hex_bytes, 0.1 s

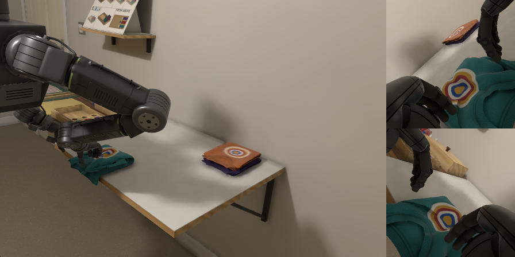R -349 537 1042, -5 97 24, 25 -22 94, 41, tips 13 13 104, 18 66 105, 3 66 105, -11 66 102, -23 68 92. L -444 540 1138, 26 97 0, -88 24 -40, 40, tips 13 -13 105, 18 -66 105, 3 -66 105, -10 -66 102, -23 -68 92. Base. Camera 1385, 2 35 94, 100 -7 0

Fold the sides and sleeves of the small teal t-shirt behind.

8017ED7FE7E980F8017F580080080080080080080080080080080080080080080081680B80081380980C801800800800800800800800800800800800800800800800800800800
